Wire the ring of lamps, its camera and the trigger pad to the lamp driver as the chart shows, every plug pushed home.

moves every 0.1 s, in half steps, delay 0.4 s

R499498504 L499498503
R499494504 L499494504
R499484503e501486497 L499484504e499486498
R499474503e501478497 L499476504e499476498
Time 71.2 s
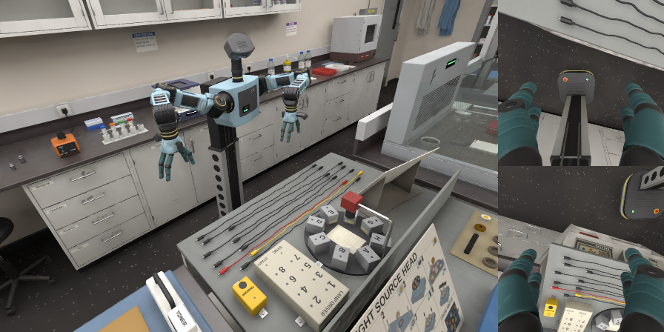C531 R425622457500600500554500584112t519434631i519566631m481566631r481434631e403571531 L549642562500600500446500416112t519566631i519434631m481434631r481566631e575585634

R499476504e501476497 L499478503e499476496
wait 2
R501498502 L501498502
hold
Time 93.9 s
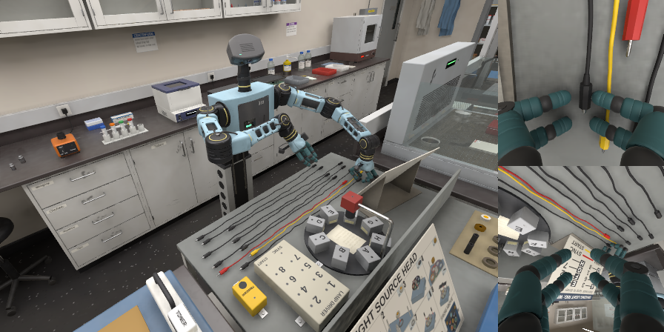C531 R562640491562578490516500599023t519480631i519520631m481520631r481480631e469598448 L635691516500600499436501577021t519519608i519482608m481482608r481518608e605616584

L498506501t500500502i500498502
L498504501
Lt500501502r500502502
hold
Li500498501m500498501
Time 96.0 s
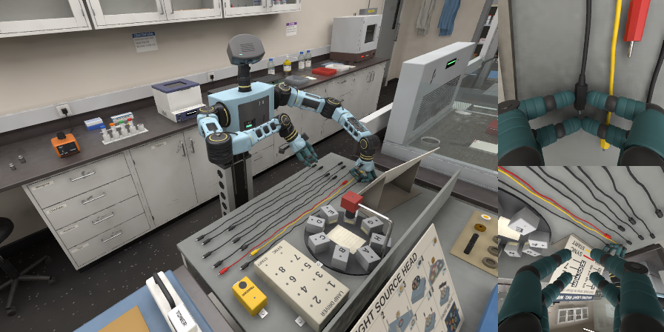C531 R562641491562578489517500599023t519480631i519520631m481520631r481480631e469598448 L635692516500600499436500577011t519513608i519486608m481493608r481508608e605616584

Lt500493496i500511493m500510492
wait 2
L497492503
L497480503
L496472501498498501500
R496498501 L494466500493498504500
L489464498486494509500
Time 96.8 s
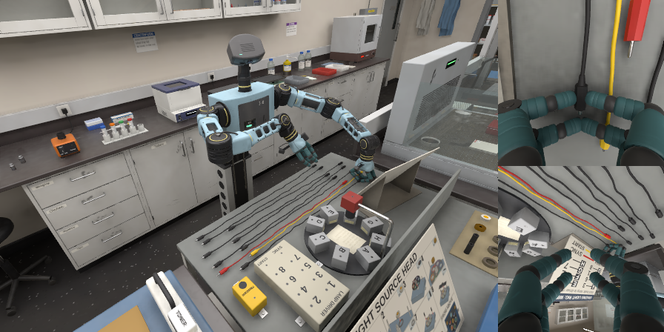C531 R562641491562578489517500599023t519480631i519520631m481520631r481480631e469598448 L635692516500600500436500577007t519511607i519488607m481495607r481506607e605616584

L482462496479492513500
L476462491472490516500
L471462491468488519500
L468462487465486520500
L466464486465486522500
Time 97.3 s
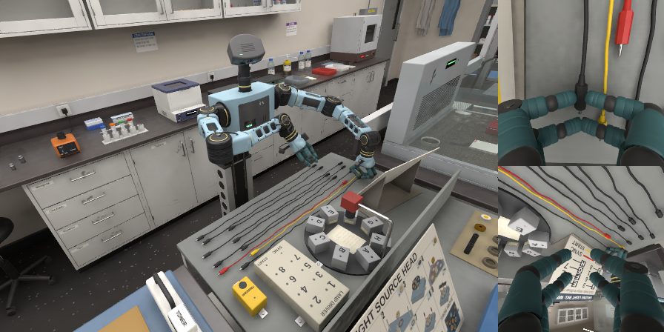C531 R562640491562578489517500599023t519480631i519520631m481520631r481480631e469598448 L634686516498600496434502575007t519511608i519488608m481495607r481506607e606614587

L465468484463486523500
L463472485463486523500
L463472483463486521500
L461472484463486521500
L461470484463486521500
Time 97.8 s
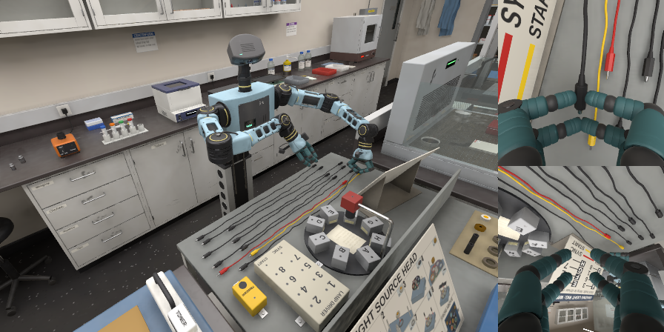C531 R562640491562578489517500599023t519480631i519520631m481520631r481480631e469598448 L628678513486595471427510567007t519511608i519488608m481495607r481506607e606613599

L460470482463486523500
L458472481463486523500
L455474479463486523500
L448478477463486521500
L442480473463486521500
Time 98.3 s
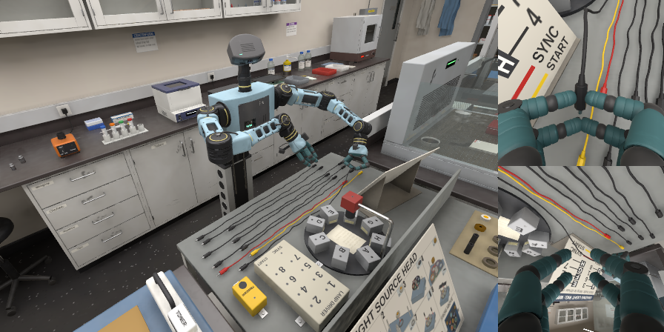C531 R562640491562578489517500599023t519480631i519520631m481520631r481480631e469598448 L620671508477579444418515555007t519511608i519488608m481495607r481506607e604613609

L433484470463486521500e490516514
L425488466463486523500
L421492466463484521500
L418492462463484521500
L418492462463486521500e452596501
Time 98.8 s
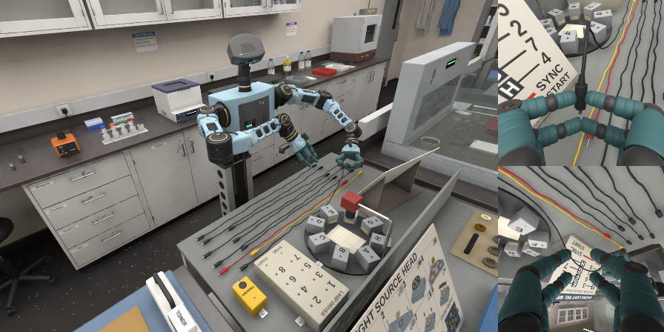C531 R562640491562578489517500599023t519480631i519520631m481520631r481480631e469598448 L609665502473556421410514541007t519511608i519488608m481495607r481506607e601614616

L418492462465486520500e432616500
L423492465467486520500e412624496
L426492468468486519500e402616491
L433494472474488515500e411594486
L441496476480492511500
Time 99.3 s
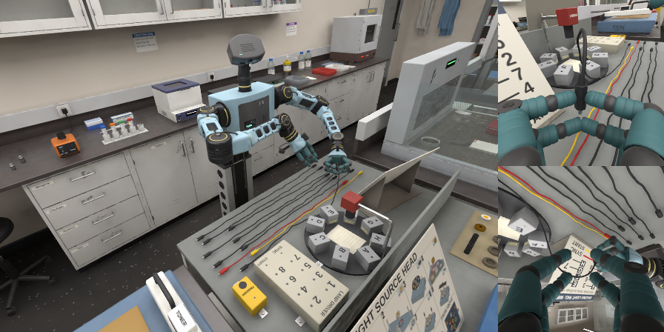C531 R562640491562578489517500599023t519480631i519520631m481520631r481480631e469598448 L592662493476526407404509527007t519511608i519488608m481495607r481506607e596625618

L461496484
L480498492494498502500
hold
hold
hold
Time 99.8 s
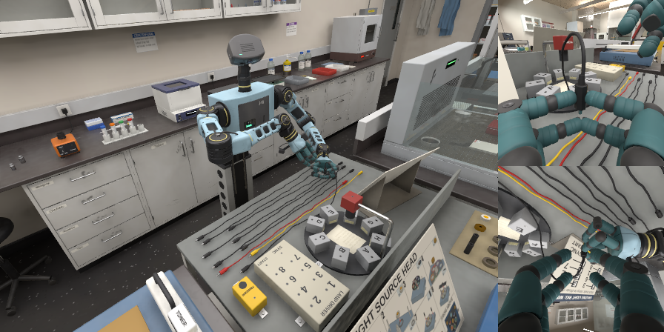C531 R562640491562578489517500599023t519480631i519520631m481520631r481480631e469598448 L577660486483502401401501517007t519511608i519488608m481495607r481506607e577648615

hold
hold
hold
hold
hold
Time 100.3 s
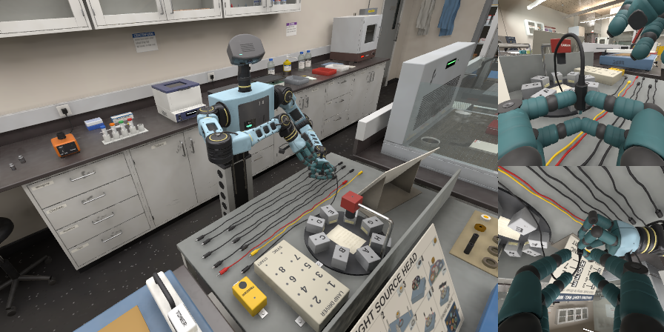C531 R562640491562578489517500599023t519480631i519520631m481520631r481480631e469598448 L575660485484500401401500516007t519511608i519488608m481495607r481506607e575650615

hold
hold
hold
hold
hold
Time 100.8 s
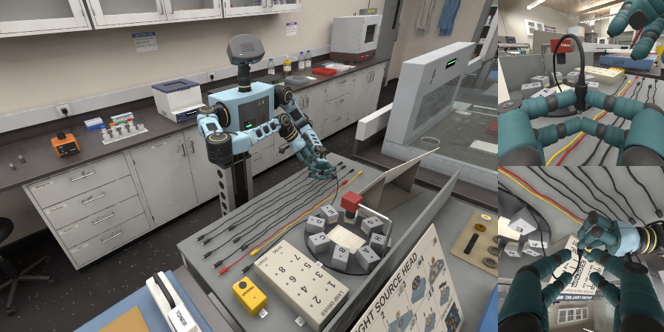C531 R562640491562578489517500599023t519480631i519520631m481520631r481480631e469598448 L575660485484500401401500516007t519511608i519488608m481495607r481506607e575650615

R515508499499498498500
R530518496499498496500
R540526495498500494500
R542526492496500495500
R538524493496500495500
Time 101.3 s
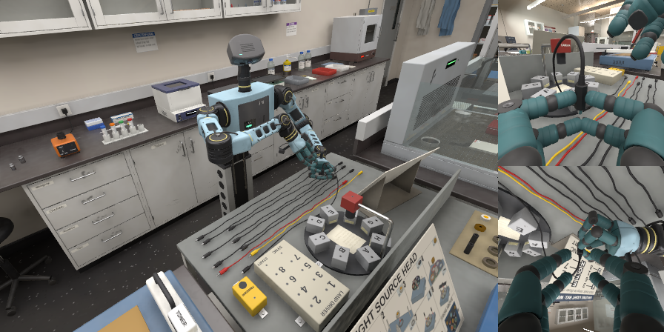C531 R563641491562578489517500599023t519480631i519520631m481520631r481480631e470598449 L575660485484500401401500516007t519511608i519488608m481495607r481506607e575650615

R532518494
R526516495499500496500
R524512496
R522512497
R518510498
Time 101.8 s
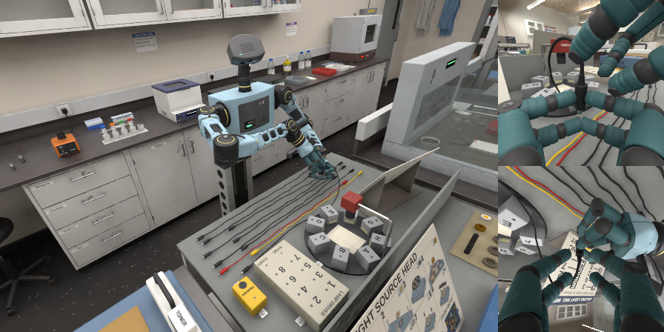C531 R572646490564576488516501599023t519480631i519520631m481520631r481480631e474601450 L575660485484500401401500516007t519511608i519488608m481495607r481506607e575650615

R512506498
hold
hold
hold
hold
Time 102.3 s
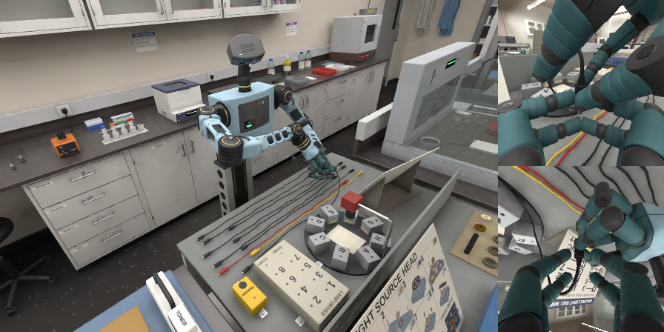C531 R578649489565575488516501599023t519480631i519520631m481520631r481480631e478603452 L575660485484500401401500516007t519511608i519488608m481495607r481506607e575650615

hold
hold
Rt500505500i500495500m500495500r500506500
hold
Rt500506500i500495500m500495500r500506500
Rt500506500i500495500m500495500r500506500
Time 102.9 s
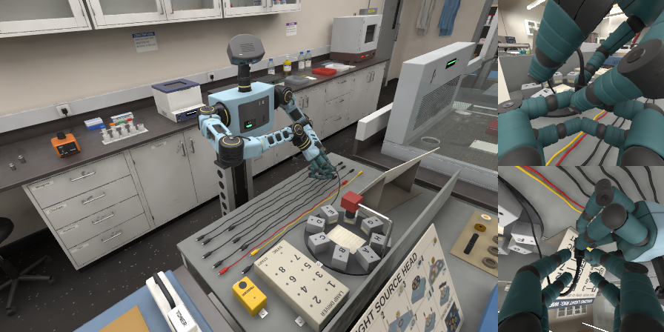C531 R578649489565575488516501599023t519480631i519520631m481520631r481480631e479603452 L575660485484500401401500516007t519511608i519488608m481495607r481506607e575650615

Rt500501500i500495500m500495500r500506500
Ri500495500m500495500r500506500
Rt500499499i500500499m500495500r500506500
Rm500495500r500506499
Ri500501500m500495500r500506500
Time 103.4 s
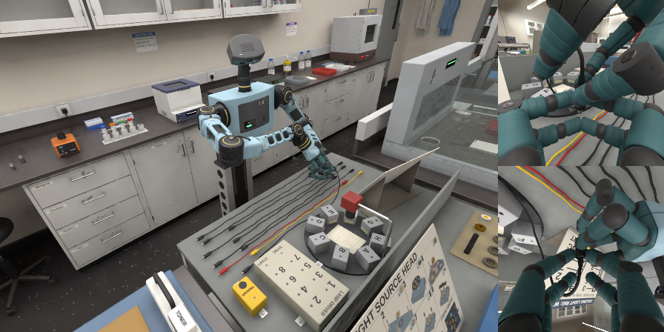C531 R578649488565575488516502599011t519486632i519514631m481513631r481487631e479603452 L575660485484500401401500516007t519511608i519488608m481495607r481506607e575650615

Rm500495500r500506500
Rm500494499r500506499
Rm500493499
Rt500504499i500494498m500492496r500509496
Rt500514494i500478489m500477486r500524486
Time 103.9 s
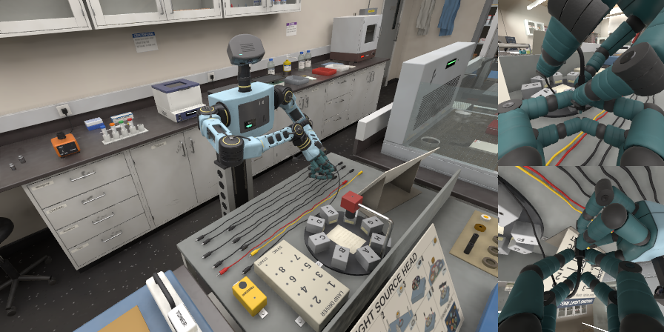C531 R578649488565575488516501599012t519485631i519513631m481508632r481494632e479603452 L575660485484500401401500516007t519511608i519488608m481495607r481506607e575650615

Rt500524487i500466478m500464473r500536472
Rt500526485i500463473m500461468r500541466
Rr500540466
hold
hold
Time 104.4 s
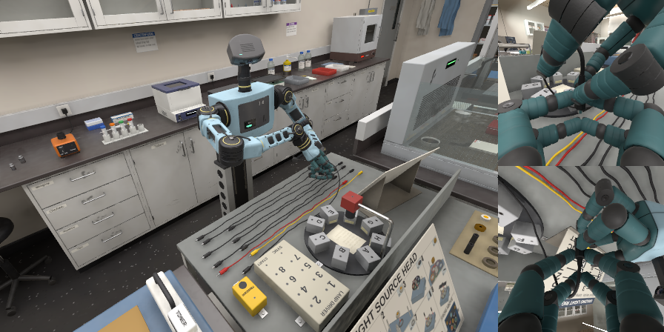C531 R578649488565575488516501599007t519487630i519510630m481505631r481496632e479603452 L575660485484500401401500516007t519511608i519488608m481495607r481506607e575650615

Lt500496498i500507496m500506496r500494496
Lt500499499i500501499m500501499r500499499
Lt500502500i500498500m500498500r500502500
Lt500504500i500496500m500496500r500504500
Lt500507500i500493500m500490500r500510500
Lt500508501i500492501m500489501r500510501
Lt500504501i500497501m500491501r500508501
Lt500500501
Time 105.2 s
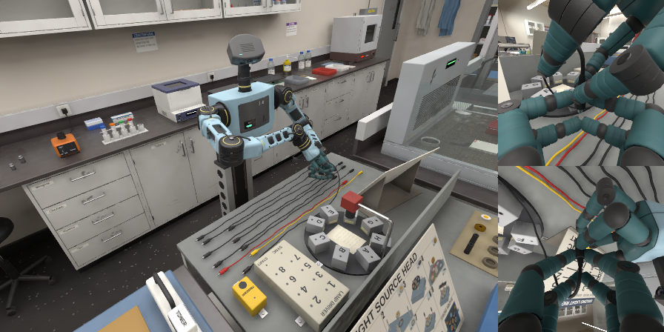C531 R578649488566575488516502599006t519488630i519510630m481505631r481496632e479603452 L575660485484500401401500516012t519514608i519486608m481493608r481508608e575650615

hold
Lr500501500
Lm500499500
hold
R498496501 Lr500501500
R498494501 L497504503
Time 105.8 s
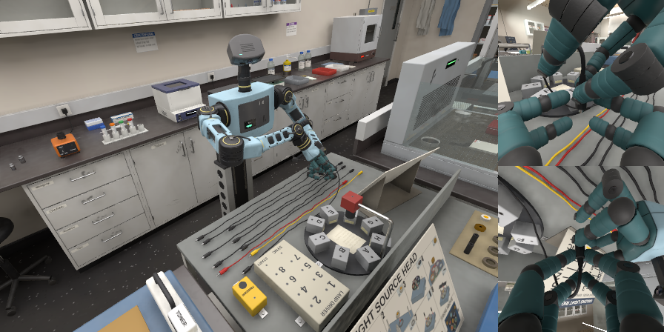C531 R578649489565575488516501599006t519488630i519510630m481505631r481496632e479603452 L575660485484500401401500516022t519519609i519481609m481482609r481518609e575650615

R498490501 L497510505
R496486501 L499516509
R496482501 L499516517
R496482501 L501512529
R498480501 L505506545
R498480501 L509500564
R492482488 L518496572505502496500
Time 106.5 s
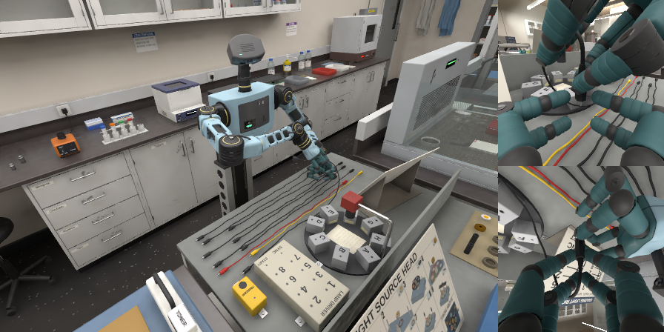C531 R578648488565575488516502599006t519488630i519510630m481505631r481496632e479603452 L575662485484500401401500516022t519519609i519481609m481481609r481519609e573651615

R474488456500502500500 L532496563516506490500
R459494423501504502500 L541498547526512485500
R448502403501504502500 L548500536533514480500
R446506398501504504500e419492479 L550502536537516477500e598380509
R445508400503504501500e421492485 L551500538537516477500e584378503
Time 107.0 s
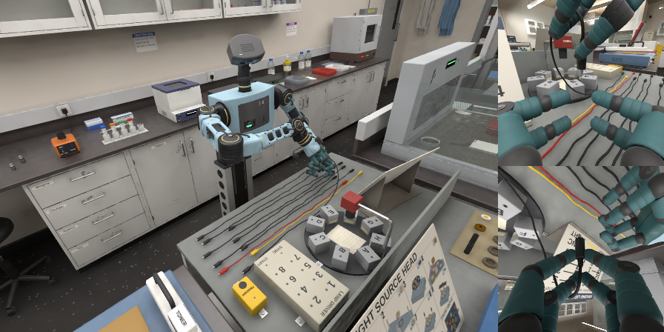C531 R578644488565575488516501599006t519488630i519510630m481505631r481496632e478601452 L577664497484501401401501516022t519519609i519481609m481481609r481519609e569648624

R446508402503506501500 L552500542537514477500
R446510402501506502500 L554500541537514477500
R446512402501506504500 L554504541537514479500
R448514402 L554506541537514479500
R449522405501504502500 L554508541537514479500
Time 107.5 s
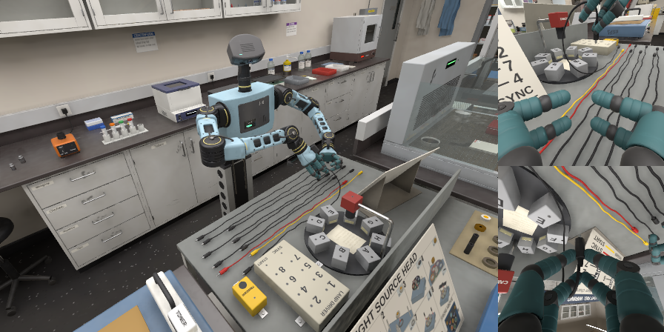C531 R568644468564576487519501598006t519488629i519510630m481505631r481496632e461600447 L587664506475528407404509528022t519519609i519481609m481481609r481519609e588625630

R452536409501506502500 L553510539537516479500
R458542426 L553510539537514479500
R474530454 L553510539537514477500
L553508537537514477500
L553510537537516477500
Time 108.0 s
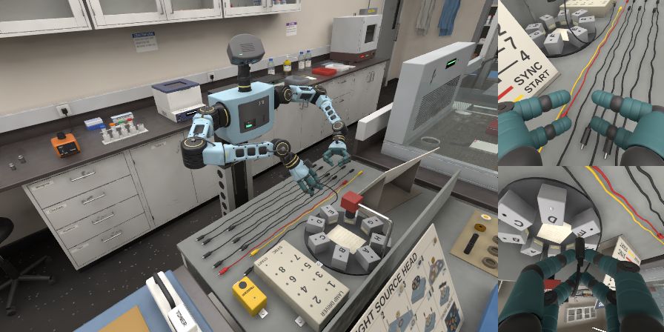C531 R557647445562577486522500598006t519488629i519510630m481505631r481496632e446600446 L600666516473557422410514542022t519519609i519481609m481481609r481519609e596609629

L553508537537516479500
L552508535537514479500
L549508534537514479500
L549510534537516477500
L549512534537516477500
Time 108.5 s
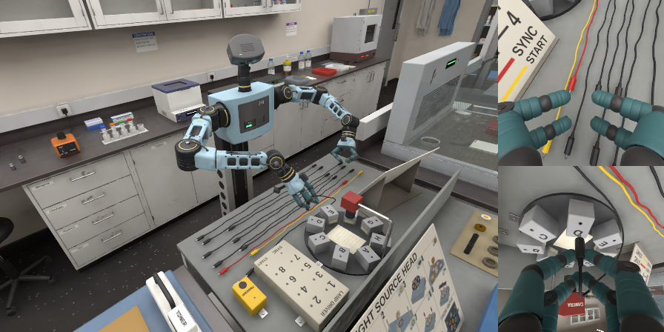C531 R552653435561577485524500597006t519488629i519510630m481505631r481496632e442602446 L612669525477580445419515556022t519519609i519481609m481481609r481519609e597610626

L549516534537516477500
L549520532537516477500
L549526532537516477500
L541526526533514480500
L522516516
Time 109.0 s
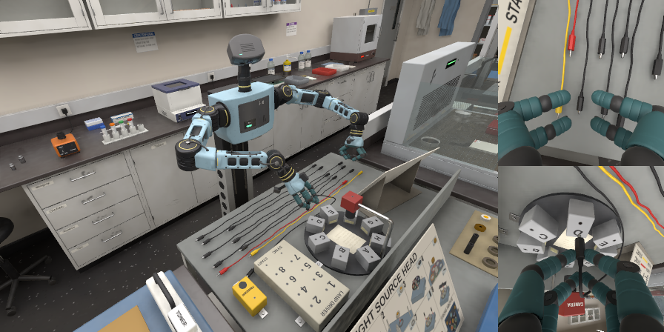C531 R552653435561577485524500597006t519488629i519510630m481505631r481496632e442602446 L625672534487595473428509568022t519519609i519481609m481481609r481519609e600614619

L506506506511504494500
hold
L496500499
hold
hold
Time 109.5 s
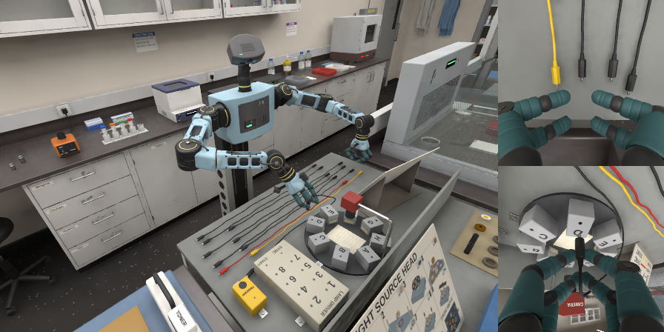C531 R552653435561578485524500597006t519488629i519510630m481505631r481496632e442602446 L637677542500600499436500577022t519519609i519481609m481481609r481519609e602618611

R500516500502500499500
R504532499506500498500
R506540498505500496500
R505536496505500496500
R506528498
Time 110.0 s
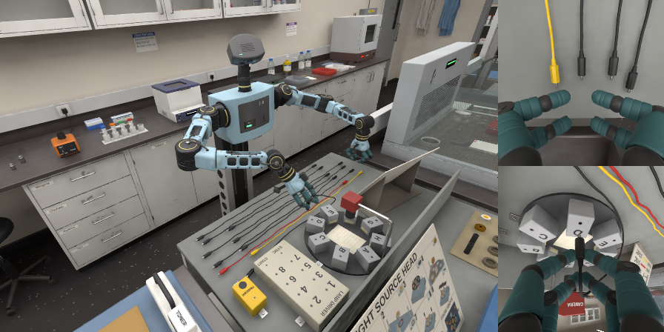C531 R552653435561577485524500597006t519488629i519510630m481505631r481496632e442602446 L636677542500600501436500577022t519519609i519481609m481481609r481519609e602618610

R508520499
R508514499
R506508498
R506506498
R506504500e512494498
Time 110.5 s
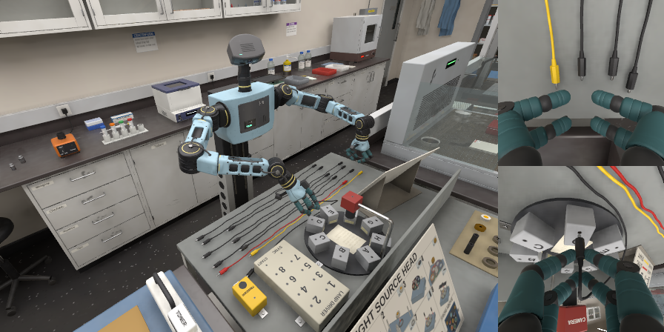C531 R553661434563577488524496597006t519488629i519510630m481505631r481496632e443605447 L636677542500600501436500577022t519519609i519481609m481481609r481519609e602618610

R506504500e516498499
R506504498e515502499
R502506499e511506501
R500506500e506502500
R496508501
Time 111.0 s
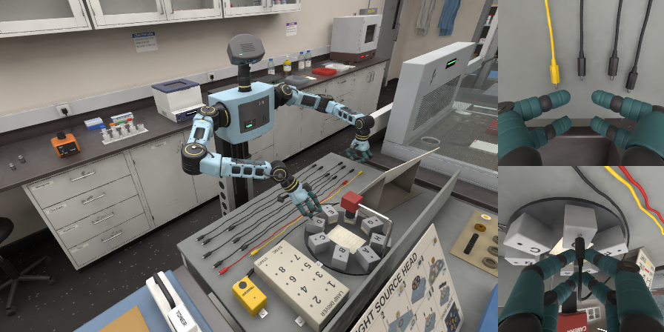C531 R556663434563577488524496597006t519488629i519510630m481505631r481496632e446606447 L636677542500600501436500577022t519519609i519481609m481481609r481519609e602618610

R494508502
R494508502
R494508502
hold
hold
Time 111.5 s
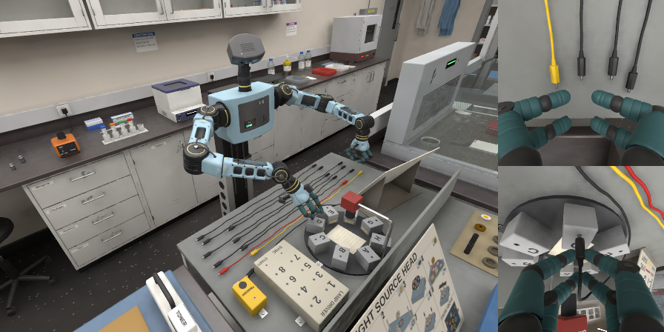C531 R557665434563577488524496597006t518488629i519511630m481505631r481496632e447606447 L636677542500600501436500577022t519519609i519481609m481481609r481519609e602618610

hold
R498510501
R498516501
R498520501
R496522501
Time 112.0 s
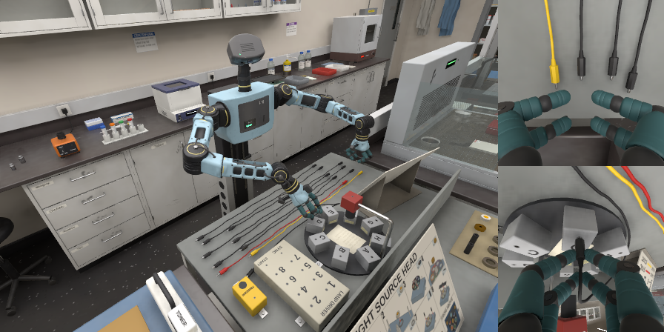C531 R556665434563577488524496597006t518488629i519511630m481505631r481496632e447606447 L636677542500600501436500577022t519519609i519481609m481481609r481519609e602618610

hold
R497516499
R496508499
R496504499
R496498499
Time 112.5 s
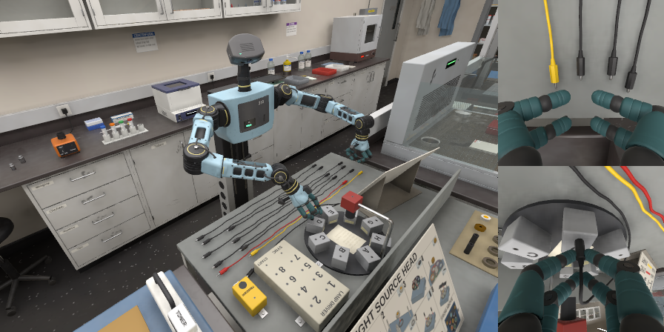C531 R556666434563577487524496597006t518488629i519511630m481505631r481496632e447607447 L636677542500600500436500577022t519519609i519481609m481481609r481519609e602618610

R496494501
R496494501
hold
R494498502
R494500502
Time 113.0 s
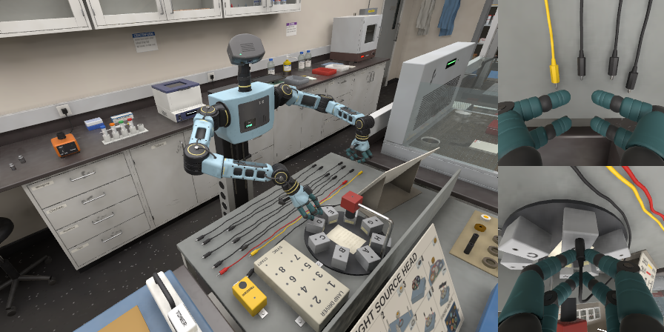C531 R556666434563577488524496597006t518488629i519511630m481505631r481496632e447607447 L636677542500600501436500577022t519519609i519481609m481481609r481519609e602618610

R496502501
hold
hold
hold
Rt500513494i500479489m500478487r500523486 L488520496
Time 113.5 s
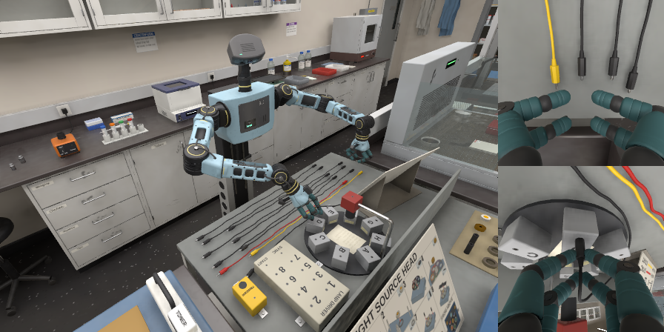C531 R556666434563577488524496597006t519488629i519511630m481505631r481496632e447607447 L636677542500600501436500577022t519519609i519481609m481481609r481519609e602618610

Rt501500500i500499500m500499500r500499500 L478538493497500499500
Rt500498500i500502500m500502500r500498500 L473548490
Rt500496500i500504500m500504500r500496500 L478542491
Rt500491500i500508500m500513499r500488499 L484536495500498500500
R496500501t500490501i500509500r500486499 L490532497
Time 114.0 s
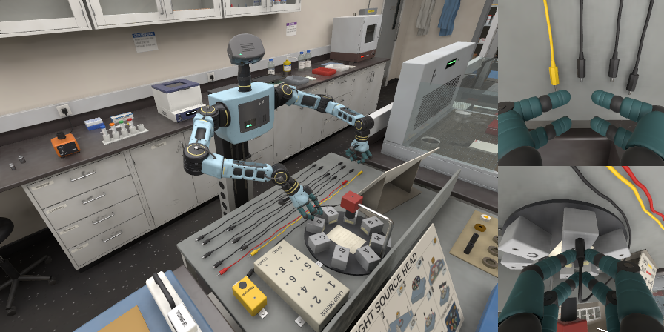C531 R556666434563577488524496597007t518488629i519511630m481506632r481496632e447607447 L635679541500600501436500577022t519519609i519481609m481481609r481519609e602618610

R492498503t500496501i500505500r500489499 L494526500
R487496504t500502501i500501500 L496522501
R481490506t500503501 L496516501
R477482506 L498514501
R473466507
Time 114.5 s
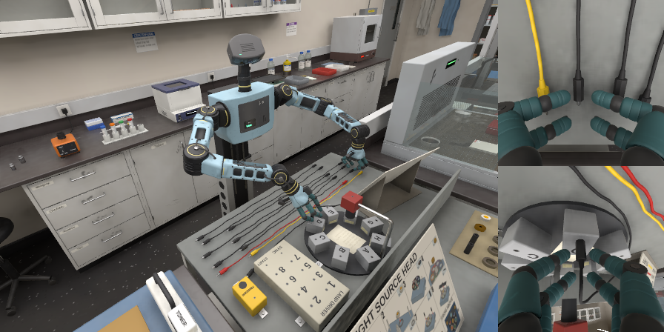C531 R556667434563577488524496597026t519478630i519520631m481517631r481483632e447607447 L632689540500600500436500576022t519519609i519481609m481481609r481519609e600622609

R468450506
R465432508
R465426508 Lr500500501
R475446506 Lt500501501m500500501
R487472504
